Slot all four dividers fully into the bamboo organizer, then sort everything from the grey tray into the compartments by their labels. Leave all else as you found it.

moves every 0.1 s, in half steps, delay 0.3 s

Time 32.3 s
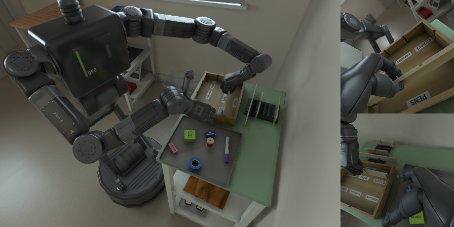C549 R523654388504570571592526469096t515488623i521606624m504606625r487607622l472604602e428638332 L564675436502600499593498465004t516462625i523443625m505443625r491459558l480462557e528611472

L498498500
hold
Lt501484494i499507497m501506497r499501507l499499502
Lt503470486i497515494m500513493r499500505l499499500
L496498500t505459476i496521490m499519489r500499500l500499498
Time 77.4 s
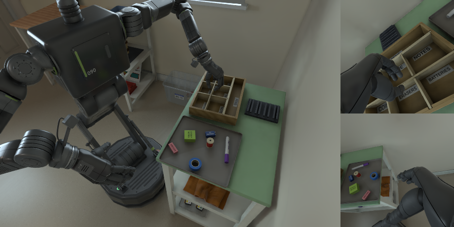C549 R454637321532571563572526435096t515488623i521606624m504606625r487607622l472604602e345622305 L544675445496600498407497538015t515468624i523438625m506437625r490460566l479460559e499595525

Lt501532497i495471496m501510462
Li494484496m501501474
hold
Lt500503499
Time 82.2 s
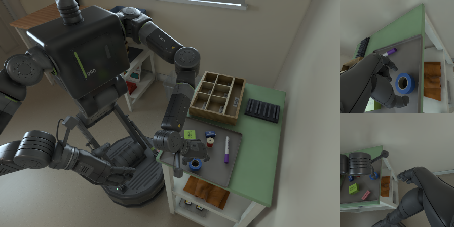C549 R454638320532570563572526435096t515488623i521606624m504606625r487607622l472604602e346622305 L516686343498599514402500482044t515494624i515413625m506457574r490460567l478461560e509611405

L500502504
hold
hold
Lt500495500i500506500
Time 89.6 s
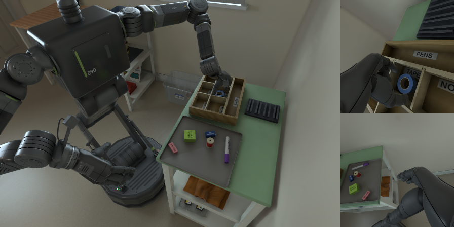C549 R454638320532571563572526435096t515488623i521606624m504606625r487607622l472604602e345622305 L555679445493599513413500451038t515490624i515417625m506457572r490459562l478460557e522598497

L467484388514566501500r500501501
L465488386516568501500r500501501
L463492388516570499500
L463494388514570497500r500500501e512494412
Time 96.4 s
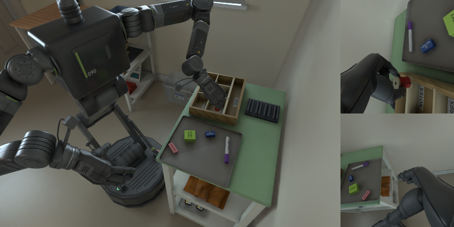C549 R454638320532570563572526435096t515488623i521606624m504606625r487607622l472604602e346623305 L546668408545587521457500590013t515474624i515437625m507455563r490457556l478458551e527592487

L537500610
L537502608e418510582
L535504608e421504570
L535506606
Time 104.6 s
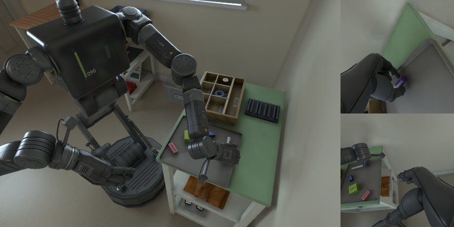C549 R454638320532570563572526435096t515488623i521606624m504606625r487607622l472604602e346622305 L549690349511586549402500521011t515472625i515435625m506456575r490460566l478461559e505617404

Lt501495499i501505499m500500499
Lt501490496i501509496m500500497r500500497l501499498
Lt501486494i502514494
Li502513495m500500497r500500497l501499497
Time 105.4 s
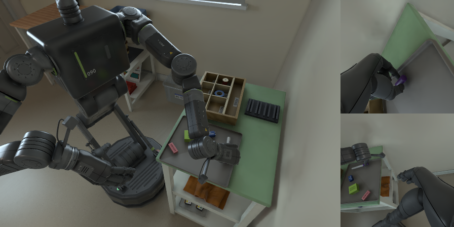C549 R454638320532570563572526435096t515488623i521606624m504606625r487607622l472604602e346622305 L549690349511587549402500521002t515465624i516440625m507456572r490460563l479460557e505617404

L500438504m500500497r500499497l500499498
L500448502
L500468502m500500497r500499498l500499498
L500484502
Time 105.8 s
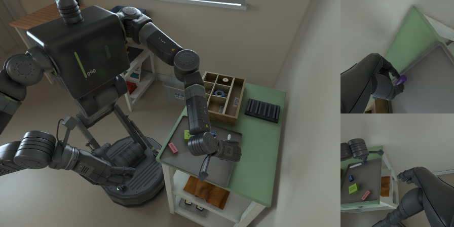C549 R454638320532570563572526435096t515488623i521606624m504606625r487607622l472604602e346622305 L549682349511587549402500522002t515465624i516440625m507456568r490460560l479460554e509612405

Lm500500497r500499498l500499498
hold
hold
L501494514498502500500m500499499r499499499
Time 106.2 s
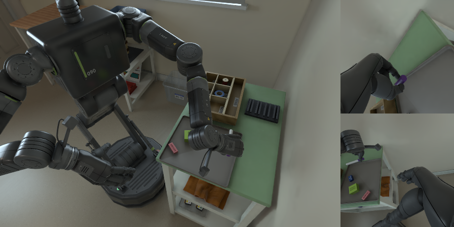C549 R454638320532570563572526435096t515488623i521606624m504606625r487607622l472604602e345622305 L549675349511587549402500521002t515465624i516440625m507456564r490459557l478459552e511608406

L507490530
L514484553496502502500
L519482571492502502500
L524478591490504502500e563472605
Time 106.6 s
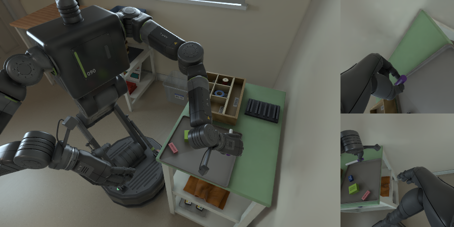C549 R454638320532570563572526435096t515488623i521606624m504606625r487607622l472604602e345622305 L549675351511587548403500522002t515465624i516440625m507455562r490458556l478458551e512607407

L527476605492506504500e559468617
L527476609492506504500e548470624
L527478609490504504500e534476622
L527482609490504504500
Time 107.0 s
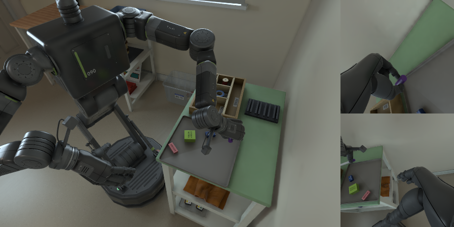C549 R454638320532570563572526435096t515488623i521606624m504606625r487607622l472604602e345622305 L553671366512589543403501525003t515465624i516440625m507455562r490458555l478458551e523603424

L527484609492506504500
L527488609492506504500
L529490609490506504500
L529492607490506504500e482488623
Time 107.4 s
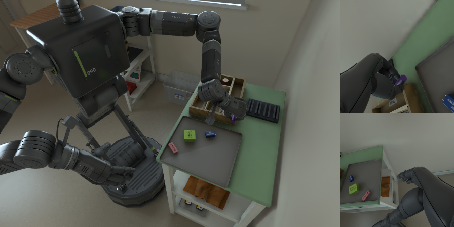C549 R454638320532570563572526435096t515488623i521606624m504606625r487607622l472604602e345622305 L559667388511593536404500529003t515465624i516440625m507455562r490458555l478458551e531598450

L525496603492504504500e475490615
L522504589494504504500e472498595
L519514573494504502500e473502575
L512528547e484504539
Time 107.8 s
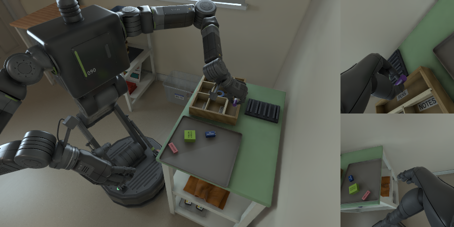C549 R454638320532570563572526435096t515488623i521606624m504606625r487607622l472604602e345622305 L565666410511595529405500533003t515465624i516440625m507455562r490458555l478458551e530596477

L505538526
L502542508500500502500
L500540502
L500534500
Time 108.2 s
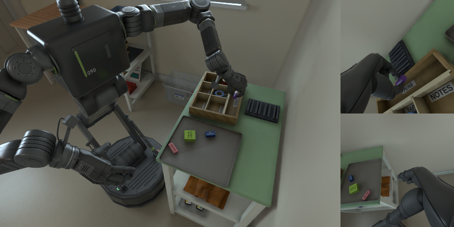C549 R454638321532571563572526435096t515488623i521606624m504606625r487607622l472604602e345622305 L568670424510596526406500535003t515465624i516440625m507455562r490458555l478458551e524596493

L500526500
L500516500
L498508500
hold
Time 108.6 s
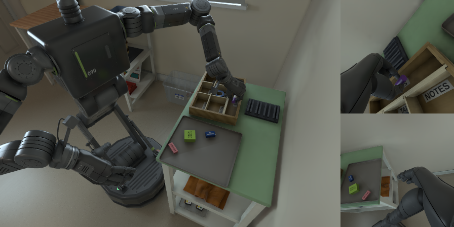C549 R454638320532571563572526435096t515488623i521606624m504606625r487607622l472604602e345622305 L568678424509596526406500535003t515465624i516440625m507455562r490458555l478458551e525598492

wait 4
L498498498
hold
hold
hold
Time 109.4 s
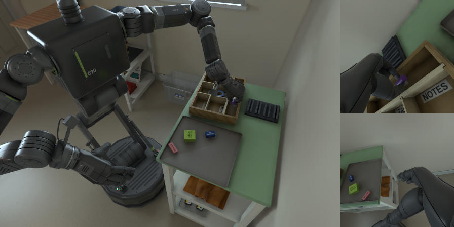C549 R454638320532570563572526435096t515488623i521606624m504606625r487607622l472604602e346622305 L568680424509596526406500535003t515465624i516440625m507455562r490458555l478458551e525599491

Lt501493498i501506498
L500496500t501500500i500501500
Lt500501500i500499500
L500494500t500502500i500499500
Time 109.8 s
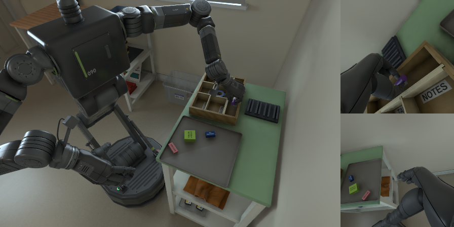C549 R454638320532570563572526435096t515488623i521606624m504606625r487607622l472604602e346622305 L568680424509596526406500535003t515465624i516440625m507455562r490458555l478458551e525599491

Li500499500
L498494500
L498488500
L500478500t500501500m500500501r500500501l500500501
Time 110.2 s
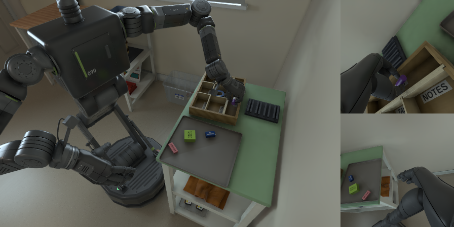C549 R454638320532570563572526435096t515488623i521606624m504606625r487607622l472604602e346622305 L568680424509596526406500535006t515468624i515438625m507455562r490458555l478458551e525599491

L500474502t500502500m500501505r500500503l500502504
L500476502i500499500m500503506r501503505l500501503
L498486500m499500505r500502506l501501504
Lt500501500m499500503r500501503l501500503
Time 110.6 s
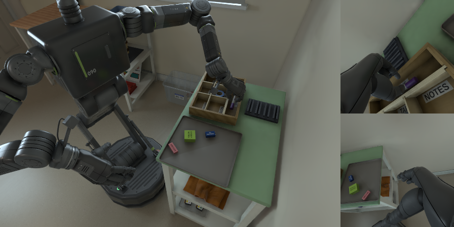C549 R454638320532570563572526435096t515488623i521606624m504606625r487607622l472604602e346622305 L568677424509596526406500535007t515468624i515438625m507455563r490458556l478458551e525599491

Lm500500502r500500502l500500503
L500498500m500500502r500500502l500500502
Lm500500502l500500502
Lm500500502r500500502
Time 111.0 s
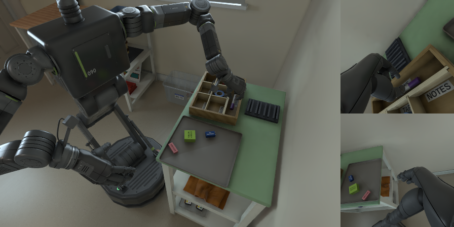C549 R454638320532570563572526435096t515488623i521606624m504606625r487607622l472604602e346622305 L568675424509596526406500535008t515470624i516436625m506456569r490460562l478460556e524598492

L498496498500502498500t500505500i500496500m500500502r500500502
L491494488498508498500t500510500i500490500m500500502r500500502l501501501
L479492475498518500500i499491500m500500502
L464488458500532500500m500500502
L453482444500544500500e504488490
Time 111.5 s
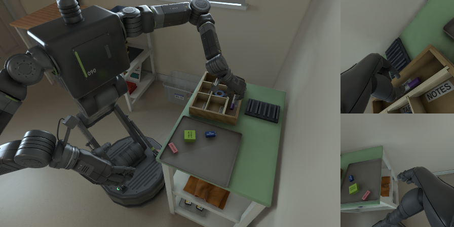C549 R454638320532570563572526435096t515488623i521606624m504606625r487607622l472604602e346622305 L568674424510596526406500535010t515471624i516435625m506457571r490460565l478460558e524598492

L441482429500554500500
L434484419500562502500
L430490417500566502500
L432494417498566502500
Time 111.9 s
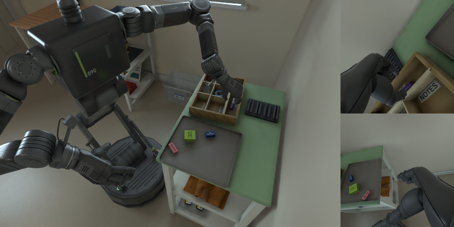C549 R454638320532571563572526435096t515488623i521606624m504606625r487607622l472604602e346622305 L562672416515596523416501554023t515480624i515427625m506457574r490460566l479461559e525597492

L434502419498564502500
L436512421498560502500e514498453
L445524433498552502500e512502451
L458532448498540500500e510508454
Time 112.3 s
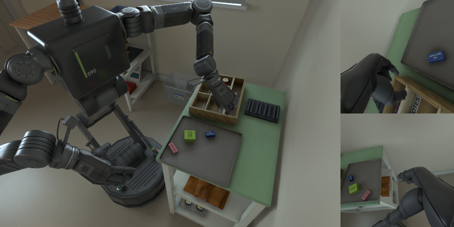C549 R454638320532570563572526435096t515488623i521606624m504606625r487607622l472604602e346622305 L548670398523596514448500586023t515480624i515426625m506457574r490460566l479461559e527596487

L473542469500526500500
L485540485500514500500
L494530496
L498520500
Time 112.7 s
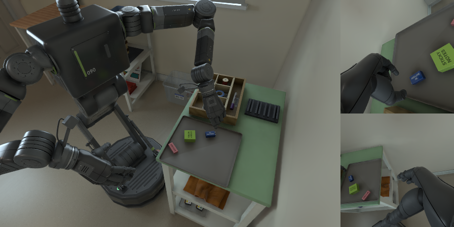C549 R454638320532570563572526435096t515488623i521606624m504606625r487607622l472604602e345622305 L537675383526597504484500599023t515480624i515426625m506457574r490460566l479461559e529597477

hold
hold
L500498502
hold
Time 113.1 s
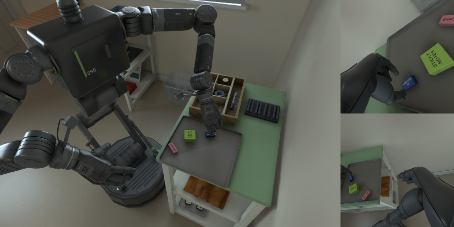C549 R454638320532570563572526435096t515488623i521606624m504606625r487607622l472604602e345622305 L535682381526597503490500599023t515480624i515426625m506457574r490460566l479461559e530600474

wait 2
L500506500500502500500
L500514500
L500524502
L500528502
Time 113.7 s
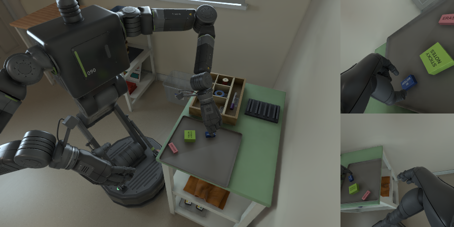C549 R454638320532570563572526435096t515488623i521606624m504606625r487607622l472604602e345622305 L535682381526597502490500599023t515480624i515426625m506457574r490460566l479461559e530600474

L500528502
L498520500
hold
L500500500
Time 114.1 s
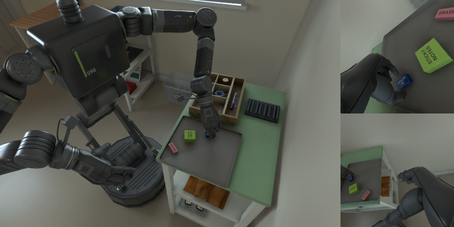C549 R454638320532570563572526435096t515488623i521606624m504606625r487607622l472604602e345622305 L535687381526597502491500600023t515480624i515426625m506457574r490460566l479461559e530603473

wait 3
Lt500495500i500504500
hold
Lt500495500i500504500
Lt500496500i500504500
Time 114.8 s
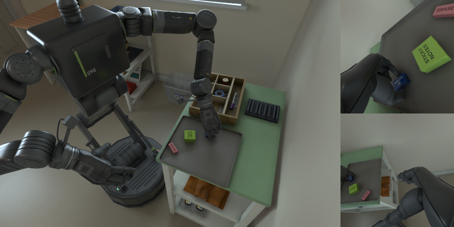C549 R454638320532570563572526435096t515488623i521606624m504606625r487607622l472604602e345622305 L535690381526597502491500600023t515480624i515426625m506457574r490460566l479461559e530605473

Lt500496500i500504500
Lt500496500i500505500
Lt500496500i500505500
Lt499500500i500501500
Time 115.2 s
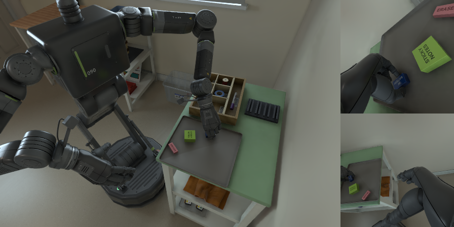C549 R454638320532570563572526435096t515488623i521606624m504606625r487607622l472604602e345622305 L535689381526597502491500600014t515474624i515432625m506457574r490460566l479461559e530605473

Lt500495499i501504499
Lt501490497i502509497m500500497r500500497l500500498
Lt502487496i502512496
Lm500500497r500500497l501500497
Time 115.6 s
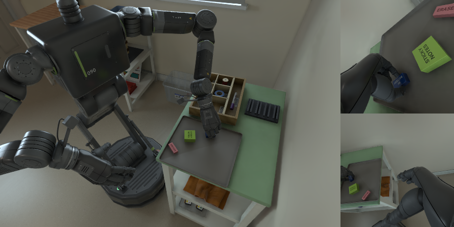C549 R454638320532570563572526435096t515488623i521606624m504606625r487607622l472604602e345622305 L535689381526597502491500600011t515472625i515434626m506457574r490460566l479461559e530605473

L500490500t501488497i501512497m500500497r500500497
L498476500m500500497r500500497l501499498
L498458502m500500497r500500497l500500498
L500440502e504458510
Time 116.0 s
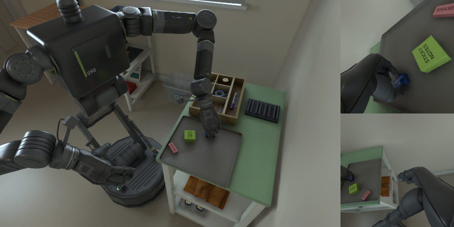C549 R454638320532570563572526435096t515488623i521606624m504606625r487607622l472604602e345622305 L535690381526597502491500600009t516470624i516435625m507457571r490460563l479461557e530605473

L500436500m500500497r500499497l500500498e502460508
L500448500e500472506
L498466500m500500497l500499498e500482506
hold
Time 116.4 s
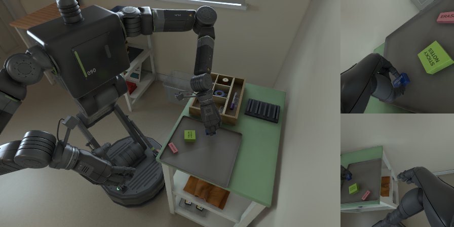C549 R454638320532570563572526435096t515488623i521606624m504606625r487607622l472604602e345622305 L535682381526597502491500600009t515470624i515435625m507457568r490460560l479460554e530600474

L500494502m500499498r500499499
hold
Lm500499499l500499499
Lr499499499
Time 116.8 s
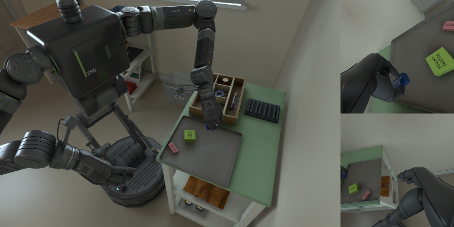C549 R454638320532570563572526435096t515488623i521606624m504606625r487607622l472604602e345622305 L535675381526597502491500600009t515470624i515435625m507457564r490459558l478459552e530596476

hold
L498498506500502500500
L495496516500506500500
L494492536500512500500
L491488558500520500500
L490486578500528500500
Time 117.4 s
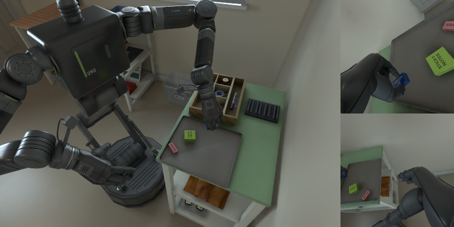C549 R454638320532570563572526435096t515488623i521606624m504606625r487607622l472604602e345622305 L535675382526597502491500600010t515470624i515435625m507455563r490458556l478458551e530596476

L486488593500532502500
L485492599500534502500e451502604
L485496603500536500500e441516605
L485502601500536500500
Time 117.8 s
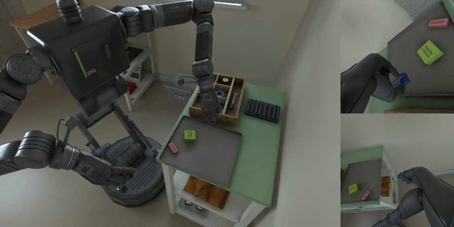C549 R454638320532570563572526435096t515488623i521606624m504606625r487607622l472604602e345622305 L534673392526597499505500600010t515470624i515435625m507455563r490458556l478458551e526593488

L484508593500536500500
L486516579500530500500
L491526564502524502500
L496534542502516500500
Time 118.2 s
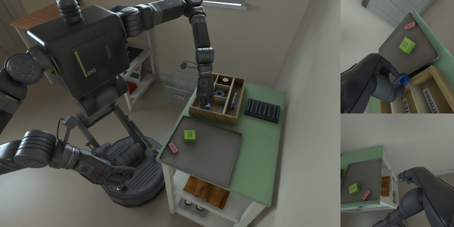C549 R454638320532570563572526435096t515488623i521606624m504606625r487607622l472604602e345622305 L530672413525597492529500596010t515470624i515435625m507455563r490458556l478458551e515594509

L499540522502510500500
L500542508
L500540502
L500534500
